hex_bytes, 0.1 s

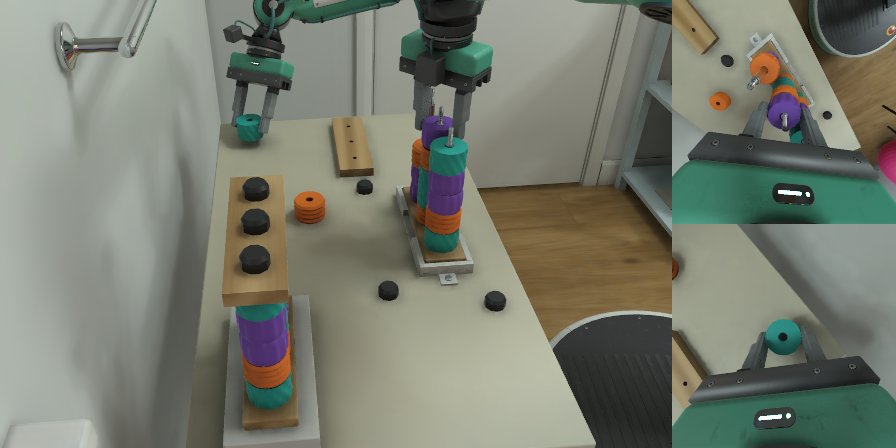R -167 578 1097, -22 85 -48, -91 0 42, 47. L 135 437 814, 0 100 0, 76 0 -64, 47. Base. Camera 616, -1 59 80, 100 2 0

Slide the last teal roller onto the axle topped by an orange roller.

87B75077C8117FF7E3A878018018097F58057FF69F800800800
